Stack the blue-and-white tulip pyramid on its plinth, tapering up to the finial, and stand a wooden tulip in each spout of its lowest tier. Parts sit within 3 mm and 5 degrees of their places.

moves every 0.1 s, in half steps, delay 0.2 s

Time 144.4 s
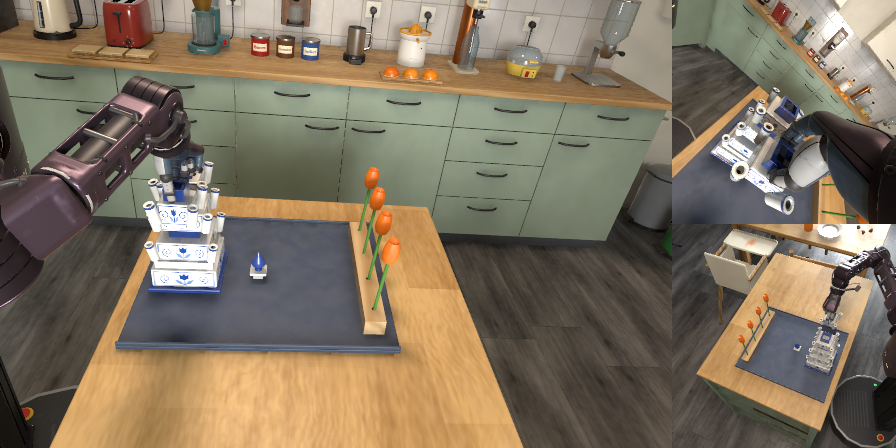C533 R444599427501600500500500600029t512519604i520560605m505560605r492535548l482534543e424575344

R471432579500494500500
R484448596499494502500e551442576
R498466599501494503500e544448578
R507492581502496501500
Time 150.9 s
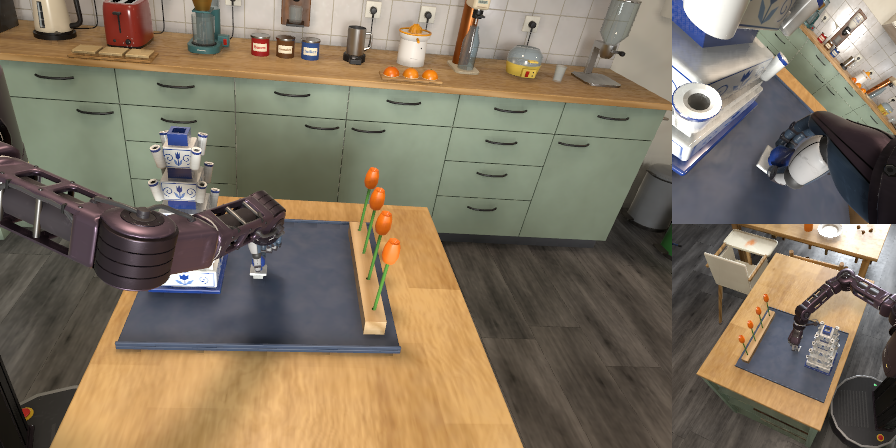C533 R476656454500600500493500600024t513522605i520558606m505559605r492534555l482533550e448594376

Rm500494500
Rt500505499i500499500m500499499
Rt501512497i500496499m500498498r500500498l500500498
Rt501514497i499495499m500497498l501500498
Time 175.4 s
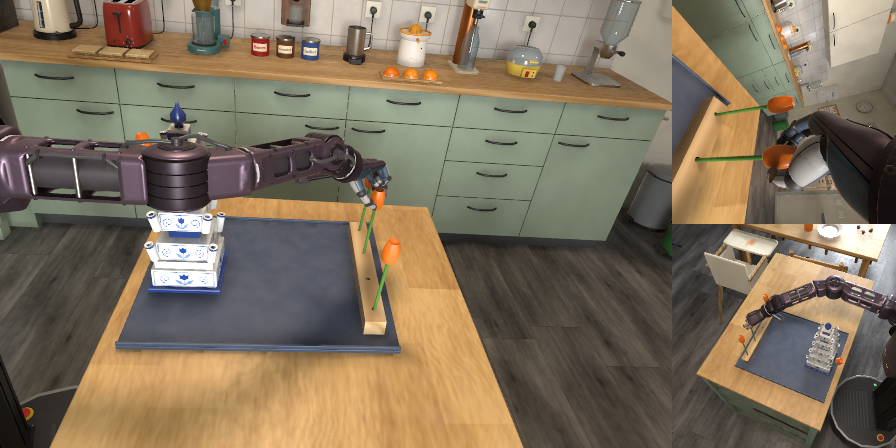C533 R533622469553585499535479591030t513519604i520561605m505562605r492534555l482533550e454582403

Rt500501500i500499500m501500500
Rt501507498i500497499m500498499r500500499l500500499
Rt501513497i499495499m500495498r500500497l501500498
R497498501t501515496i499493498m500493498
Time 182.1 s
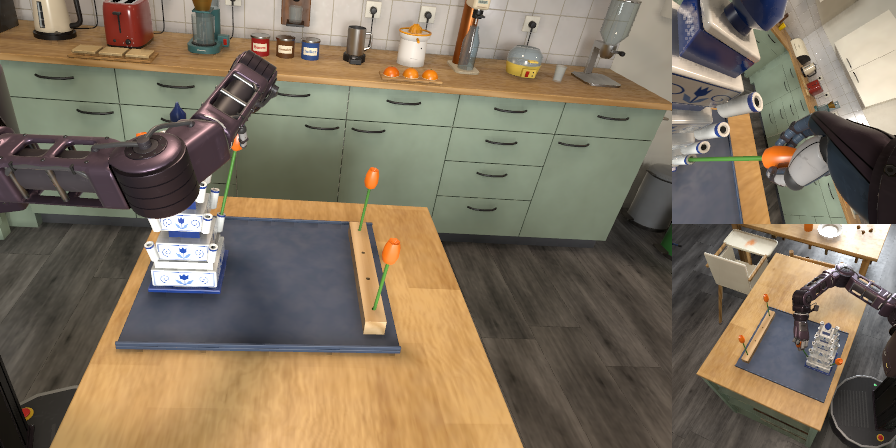C533 R461600477515595528434488574025t513521604i520558605m506558605r492535547l482535543e452575389

R494510500
hold
hold
hold
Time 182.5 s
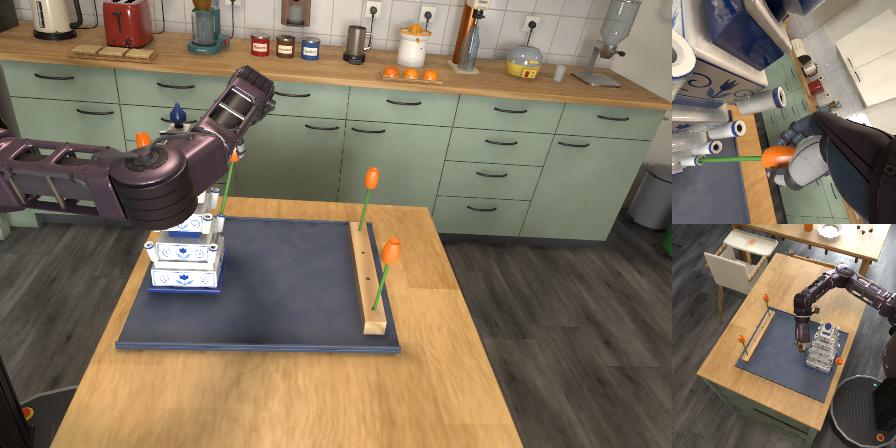C533 R460605476514595528434488574025t513521604i520558605m506558605r492535547l482535543e452578387

Rt501508499i500497500m499496499
R497498501t500499500i500499500m500499500
Rt500498500i500502500m500502500
Rt500496500i500504500m501504500
R497498501t500495500i500507500m500507500r500500501l500500501
Rt500495500l500499503
Rr500499505
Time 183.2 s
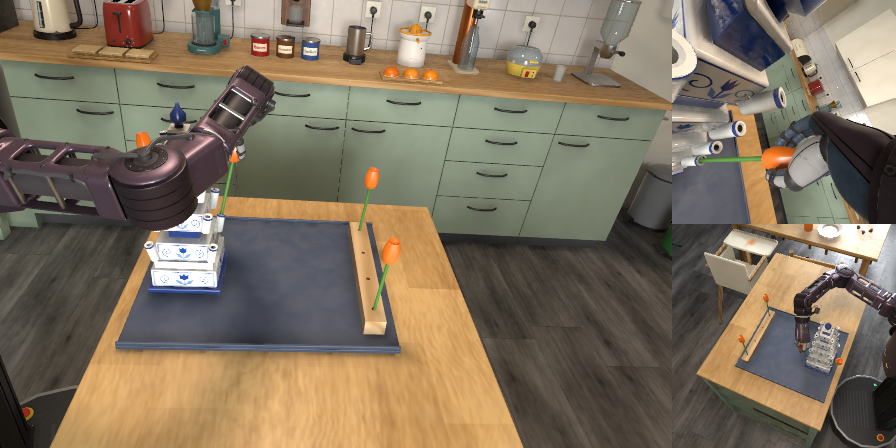C533 R460605476514595528434488574030t513518604i520560605m505560605r492535547l482535543e452578387

Rr500499504l501499505
R496492499
R493478495r500500502l500499503
R491468490e495478490
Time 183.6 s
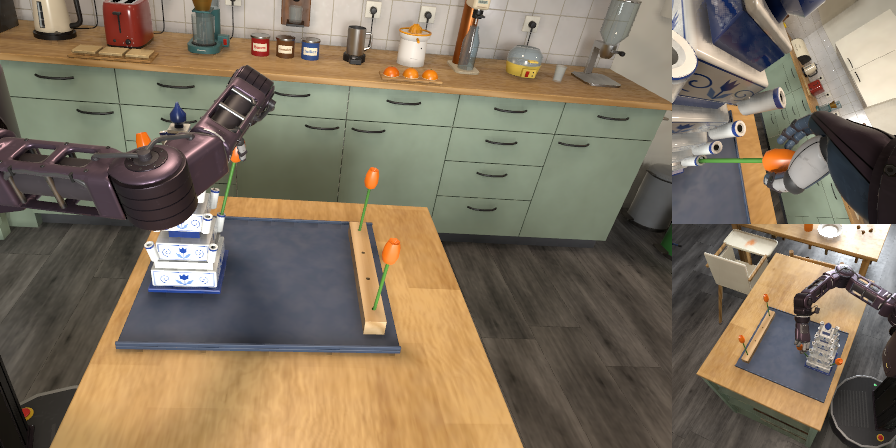C533 R460605476514595528434488574040t513513604i520565605m505566605r492534551l482533547e452578387

R491462490r500500502l500500501
R503462492501504496500t500497500i500503500m500503500
R520458497505510493500r500500502
R547466504507518488500
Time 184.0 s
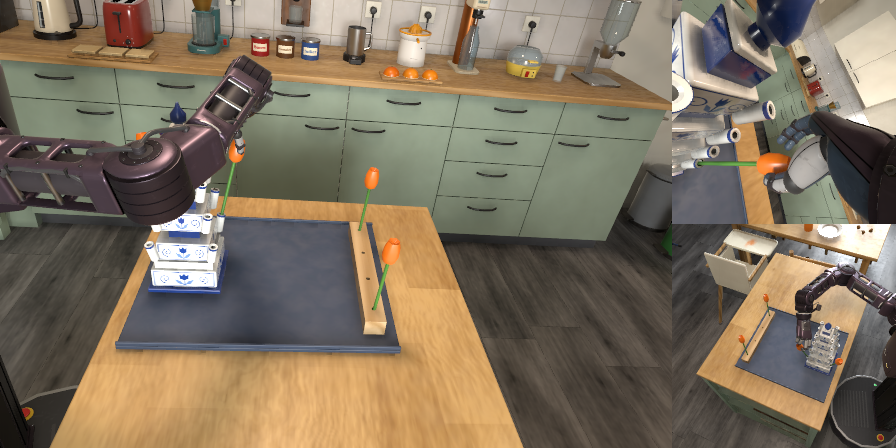C533 R459599475514595528434488574040t513513604i520565605m505566605r492534553l482533550e451575386

R574484514510526484500
R592508523511530481500
R601526526514534478500e505512510
R601538526514534478500e506518513
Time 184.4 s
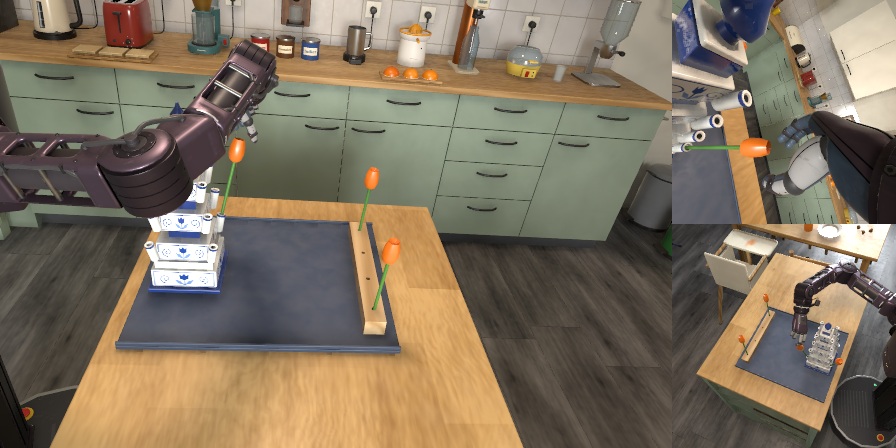C533 R468593475524592530442489581046t513510604i520568605m505569605r492534555l482533550e451572386

R601544526515534476500e505518515
R601546526513534475500
R601544526513534475500
R599544527514534478500
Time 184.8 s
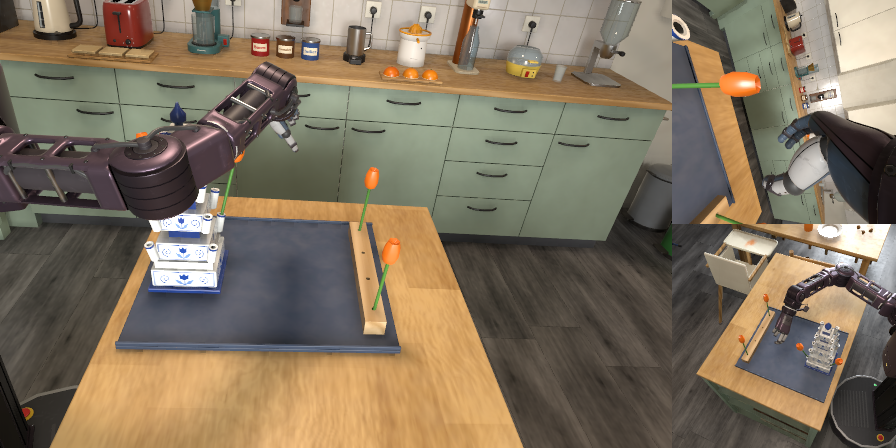C533 R489599480543585531460487591046t513510604i520568605m505569605r492534555l482533550e452575389

R599546527514534478500
R595546526512532479500
R585544524511524483500
R563538521507516488500
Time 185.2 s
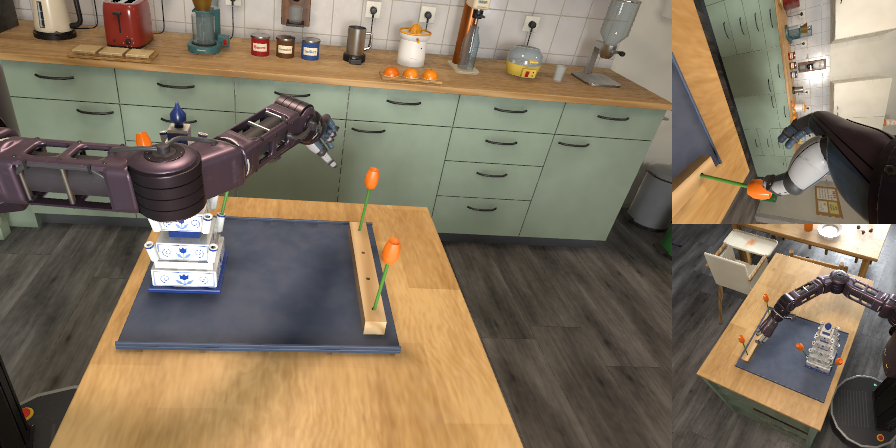C533 R510608485561575526479483596046t513510604i520568605m505569605r492534555l482533550e454581397

R532522512
R509508505501504496500
hold
hold
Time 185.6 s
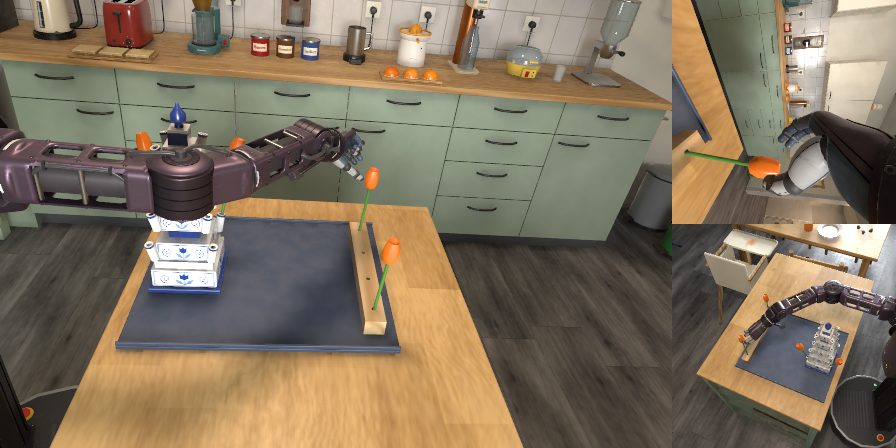C533 R524615489570568522489480597046t513510604i520568605m505569605r492534555l482533550e454587406

hold
hold
hold
R515514505
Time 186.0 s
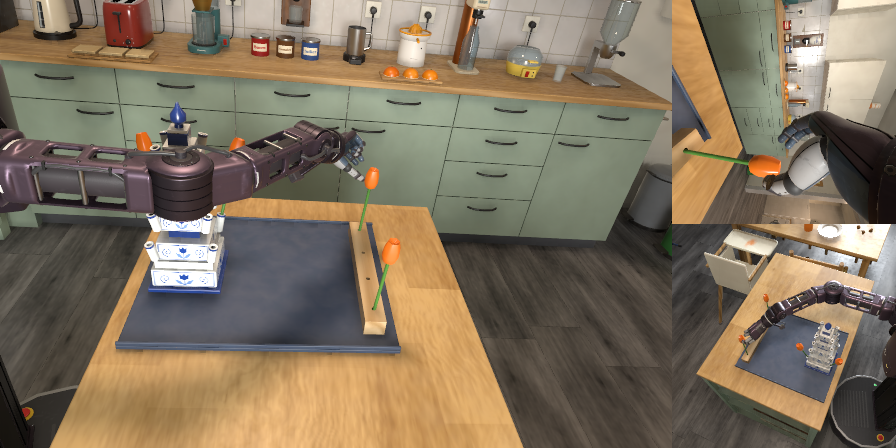C533 R524615489570568522490479597046t513510604i520568605m505569605r492534555l482533550e454587406

R530528511t500506500i500495500m500495500
R535536515
R528530512501500498500i500495500m500495500
R515516505t500505500i499498500
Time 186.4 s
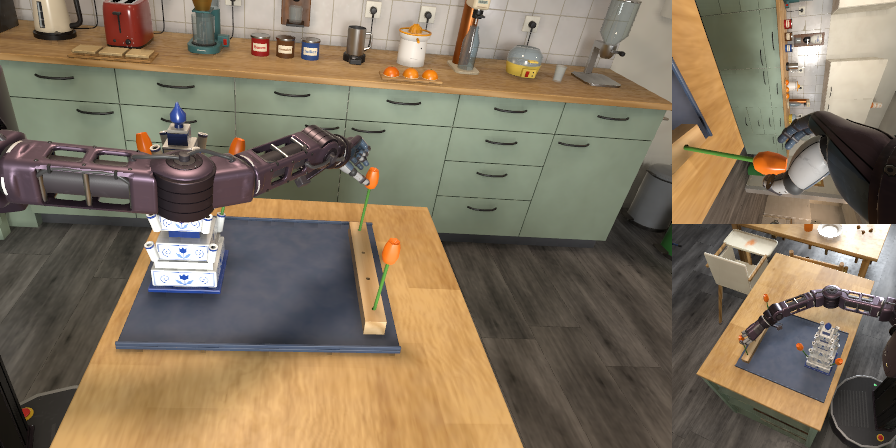C533 R528619490570568522490479597041t513513604i520566605m505566605r492534555l482533550e454590411

R504506501t500499500
Rt499500500
Rt500504500i500495500m500495500
hold
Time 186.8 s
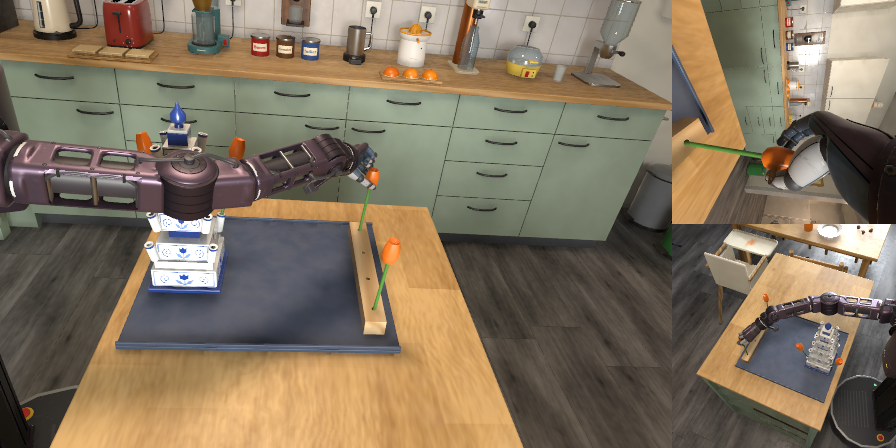C533 R531622491571567522490479597034t513516605i520563605m505563605r492534555l482533550e452594418

Rt500505500i500495500m500495500
Rt500499500i500495500m500500499
Rt500505499i500498499m500497499
Rt501512497i500496499m500495498r500500498l500500498
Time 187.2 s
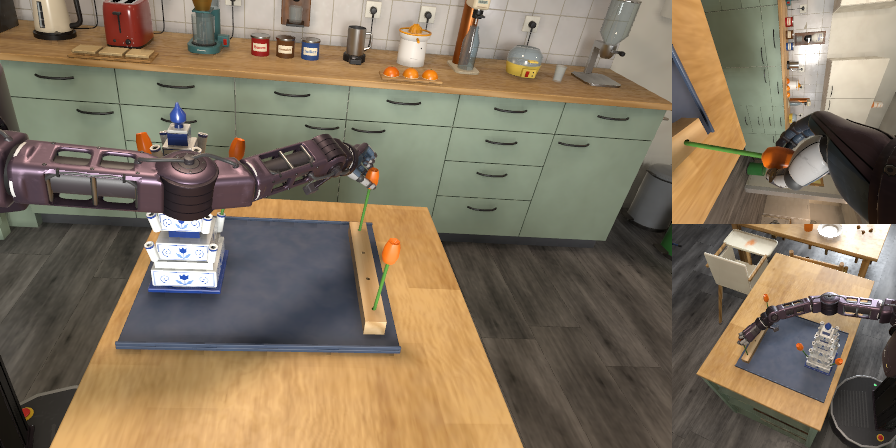C533 R531622491571567522490479597028t513519605i520559606m505559606r492534555l482533550e452594418

R498496499t502518496i499495498m500493498
R498488499t502516496i499494499r500500497l501500498
R498476499i499492498m499492497l501500498
R496462501r499500498
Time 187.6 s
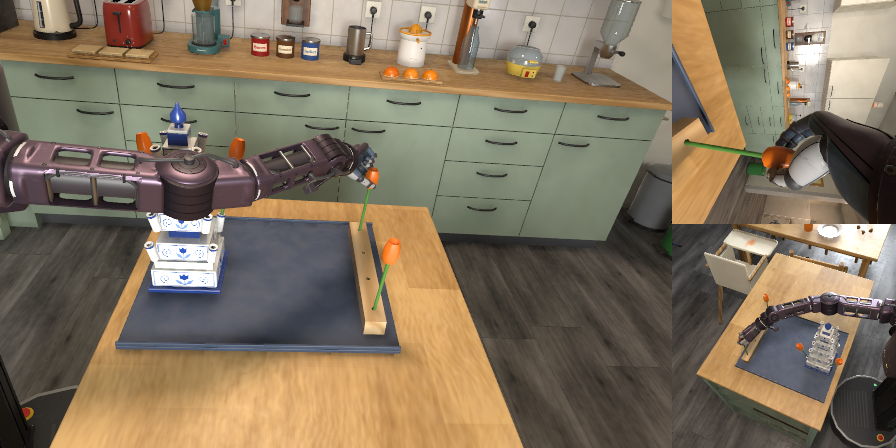C533 R531622491571567522490479597026t513520604i520558605m506559605r492534553l482533548e452594418

R497452501r499500498l500500498
R498446499
R498448499m500492498r500500498l500500498e503466499
R498464499
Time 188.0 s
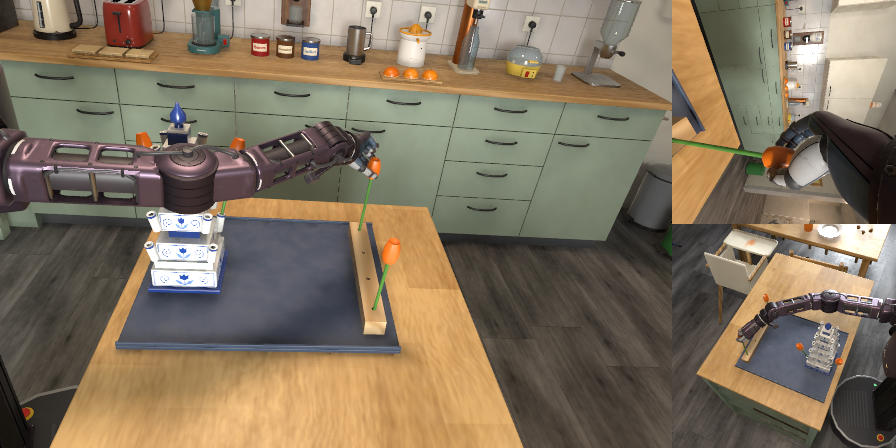C533 R531615491571567522490479597025t513520604i520558605m505558605r491534551l482533546e453590417

R497480501t500515496r500501498l500501498
hold
hold
hold
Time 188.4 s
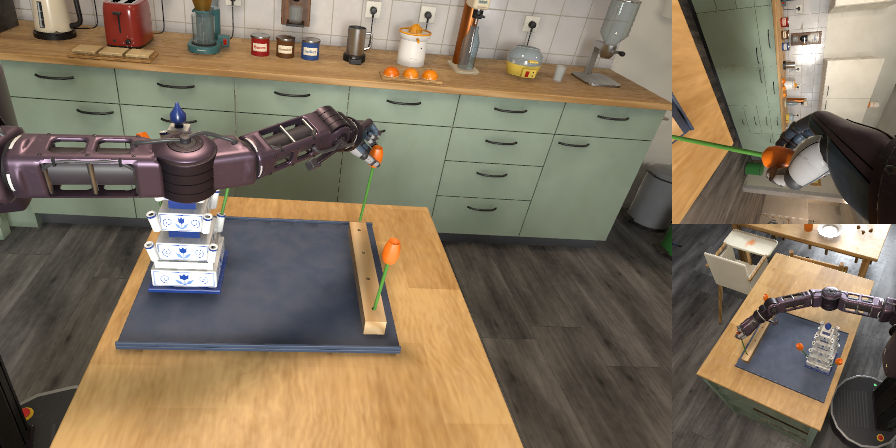C533 R531609491571567522490479597025t513520604i520558605m505558605r492534549l482534544e453586417

R468490471502494501500r500501499l500501499
R438480442504488501500
R415476418506486502500
R409474416505484504500
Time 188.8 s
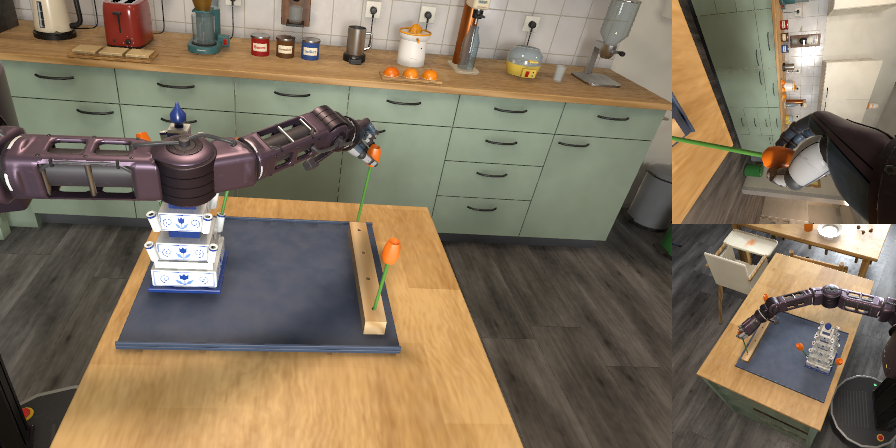C533 R528608488570567524488478597025t513520604i520558605m505558605r492535548l482535543e454585413

R408474418505482504500e474492372
R408474420507482505500e463496380
R410476421507484505500e457500389
R410476419507484505500e451506395
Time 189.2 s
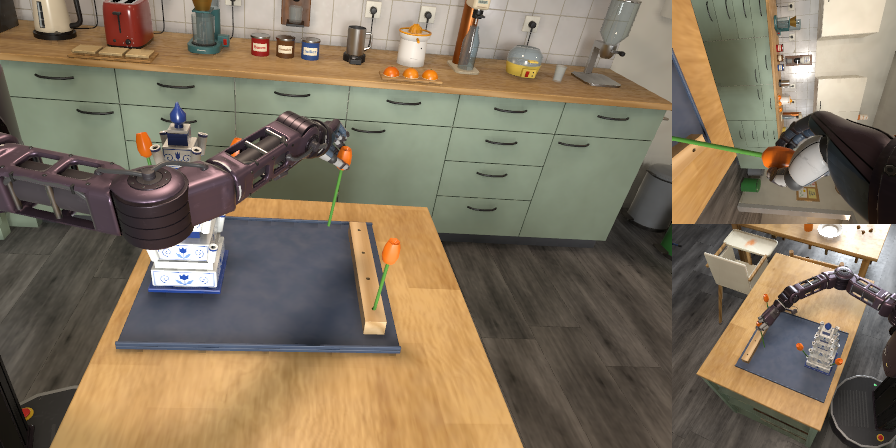C533 R512603472566567534478474594025t513520604i520558605m505558605r492536547l482535543e451584385

R410474419505482504500e445504404
R408474418505482504500
R408474418505482504500
R410474419505482504500
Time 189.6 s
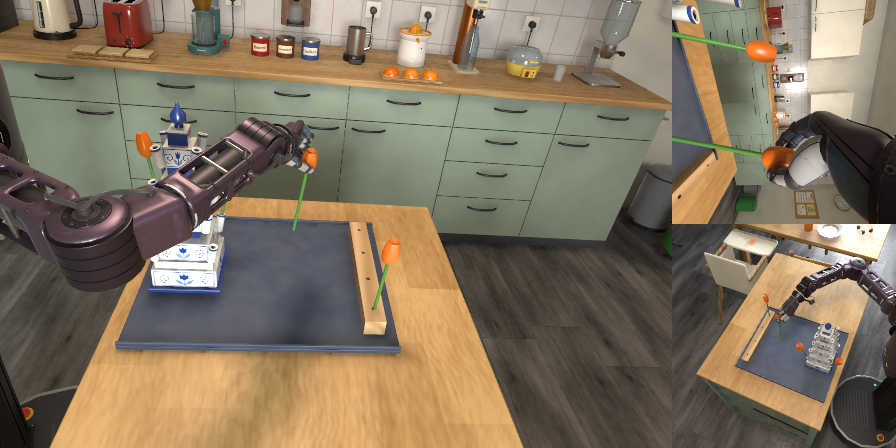C533 R495598456560567543469470590025t513520604i520558605m505558605r492536547l482535543e442584364

R412474419507482505500
R415476423507484505500
R424480434505486504500
R437486450503488503500
